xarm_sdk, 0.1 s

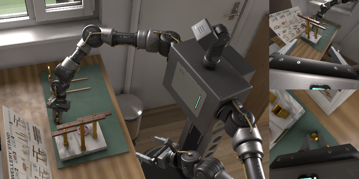R 637 -370 29, 28 32 -90, 75 -66 0, 25. L 416 141 357, 33 -83 -46, -94 -30 -13, 110. Base. Camera 885 645 1503, -38 -53 -76, -87 49 9
right.set_servo_cartesian([636.8, -370.2, 29.4, 179.9, -25.3, 48.8])
right.set_gripper_position(193)
left.set_servo_cartesian([415.6, 140.5, 356.8, -164.5, -61.5, -86.0])
left.set_gripper_position(850)
base.move(0.0, 0.0, 0.0)

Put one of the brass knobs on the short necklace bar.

right.set_servo_cartesian([636.9, -370.2, 35.2, 179.8, -25.3, 48.8])
right.set_gripper_position(114)
left.set_servo_cartesian([415.6, 140.6, 356.8, -164.4, -61.5, -86.0])
